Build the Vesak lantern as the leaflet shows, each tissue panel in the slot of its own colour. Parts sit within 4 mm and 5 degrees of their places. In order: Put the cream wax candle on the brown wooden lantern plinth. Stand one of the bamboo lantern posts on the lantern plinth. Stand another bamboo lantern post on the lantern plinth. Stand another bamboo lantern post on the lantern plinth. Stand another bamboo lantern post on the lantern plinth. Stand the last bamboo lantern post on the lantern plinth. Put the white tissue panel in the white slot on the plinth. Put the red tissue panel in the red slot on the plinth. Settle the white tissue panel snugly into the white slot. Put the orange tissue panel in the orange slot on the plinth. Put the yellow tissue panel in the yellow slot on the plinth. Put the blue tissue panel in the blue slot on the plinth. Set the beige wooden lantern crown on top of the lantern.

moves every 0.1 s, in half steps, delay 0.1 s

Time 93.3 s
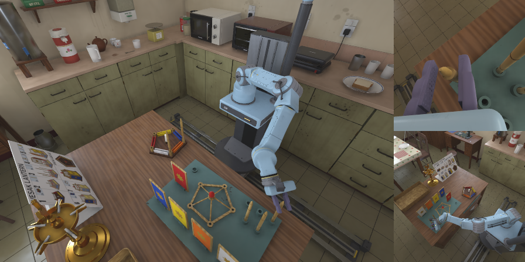C543 R575673325522551417403501475023e598613433

hold
hold
hold
hold
hold
R500486500e506496503
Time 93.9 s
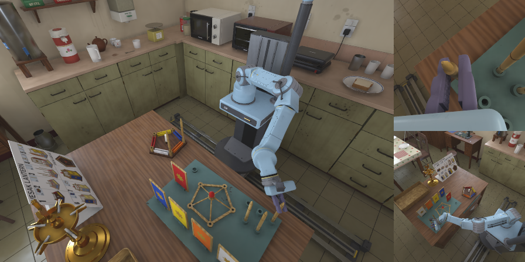C543 R575673325522551417403501475010e598613433

R500470500
R500458500
R494452505
R470452521500504500500
R440460540500508500500
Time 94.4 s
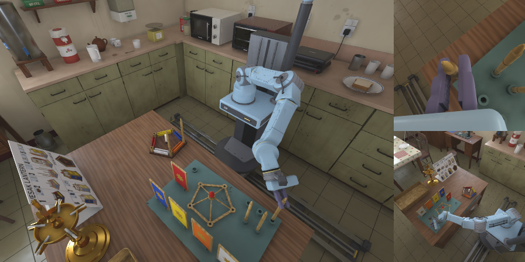C543 R574663326522551417403501475010e599608435

R419474554500512500500e488456517
R411484561500512500500e487464513
R412490563502512500500e481468512
R406492565502514500500e473468511
R406494565500512500500e469472509
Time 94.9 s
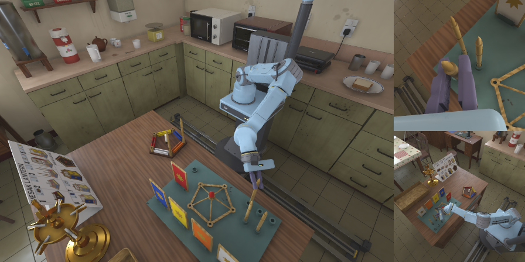C543 R551658342512551415401501486010e595596439

R408492563500512500500e467474507
R408494563500512500500e465478507
R410494563500514500500e463480508
R406494565500514500500e459482508
R408494563500512500500e454484506
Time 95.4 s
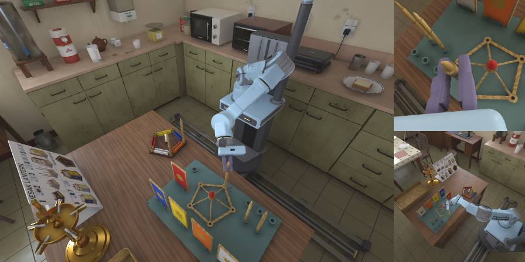C543 R526656360502551414400501499010e585589442

R408496563502512500500e452488505
R408496565502512500500e452490505
R410496565500512500500
R406498565500514500500
R406500565500514500500
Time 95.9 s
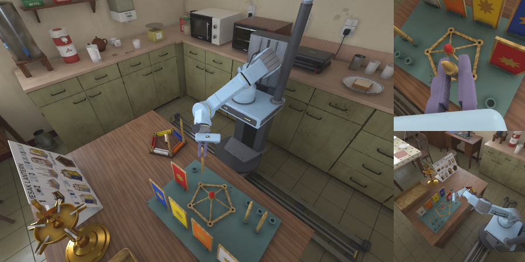C543 R500654378492551414401501510010e572586443

R408500565500512500500e444502507
R410500563500512500500e444506505
R408500563500514500500e440506508
R406498565500514500500e437508510
R408500565500512500500e437510512
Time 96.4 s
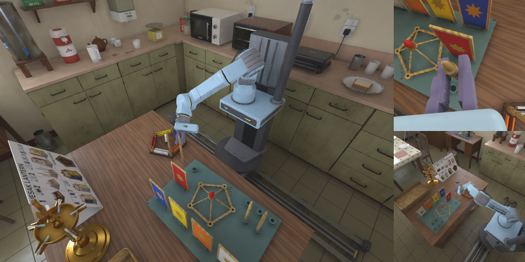C543 R475654395481551416403501523010e556586445

R410502565500512500500e435512514
R408504565500512500500e435516516
R408504565500514500500e433518518
R410504563500514500500e436518520
R412504563500512502500e436522520
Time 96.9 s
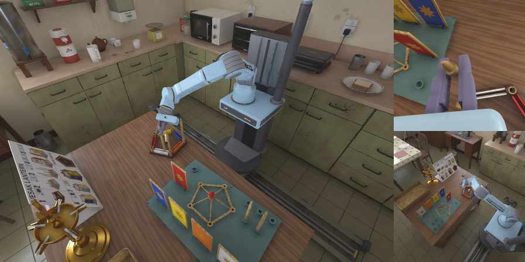C543 R449655413471551419406501534010e538590450

R415508560500512500500e438526520
R429514551500510500500e445528517
R445520539500508500500e455528514
R462530526e467528507
R479538516500504500500
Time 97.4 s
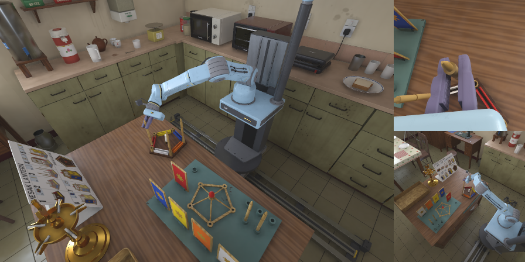C543 R430659427464551422410501543010e522597455

R493526507
hold
hold
hold
R502508500
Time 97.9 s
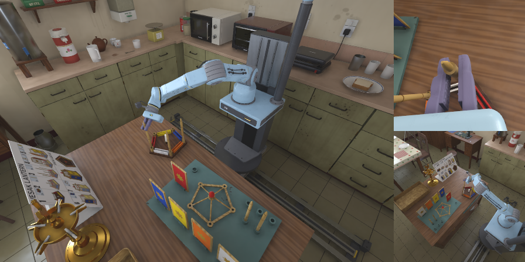C543 R428663429463551422410501544010e519600455

R502518500498498502500
R502524500
R500524500
R500524500
R500524500
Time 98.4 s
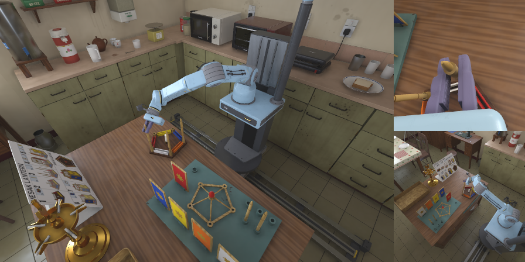C543 R428668429463550422410501543010e517603455

R500522500
R500520500
hold
R500504500
hold
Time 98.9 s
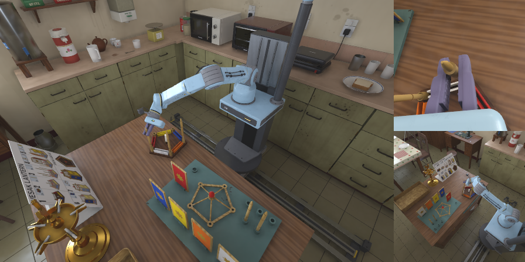C543 R428673429463550422410501543010e516606454

hold
R500504500502500500516
hold
hold
hold
hold
